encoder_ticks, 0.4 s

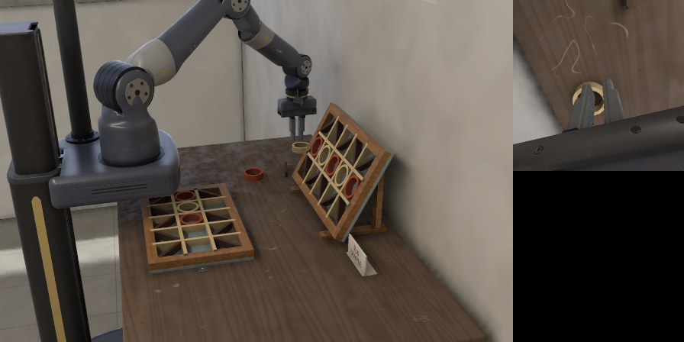R joints -29 68 58 -1 55 117, 568 278 64, 0 -1 -100, -100 -4 0, 14. Torso joints 587. Base. Camera 55 -1468 755, 20 89 -41, 97 -22 -2
1719,2816,2712,2040,2669,3382,14,587,0,0,2048

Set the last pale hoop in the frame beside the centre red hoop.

1697,2886,2571,2043,2734,3427,14,587,0,0,2048
